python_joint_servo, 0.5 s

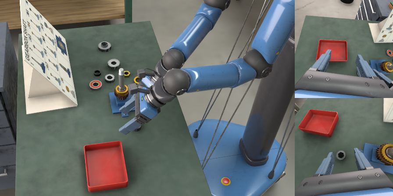R joints -45 19 63 -20 -44 -149, 546 174 73, 61 27 -74, 40 -91 0, 60. L joints 17 8 99 19 -69 152, 614 309 188, 66 -11 -74, -17 -98 0, 74. Torso joints 845. Base. Camera 740 1128 1155, -16 -67 -72, -98 21 3
right.servo_j([-0.785, 0.340, 1.093, -0.356, -0.766, -2.600])
right.gripper.move(0.060)
left.servo_j([0.298, 0.147, 1.723, 0.329, -1.209, 2.657])
left.gripper.move(0.074)
torso.move(0.845)
base.move(0.000, 0.000, 0.000)

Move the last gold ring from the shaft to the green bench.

right.servo_j([-0.747, 0.130, 1.520, -0.423, -1.037, -2.484])
right.gripper.move(0.063)
left.servo_j([0.298, 0.147, 1.723, 0.328, -1.208, 2.658])
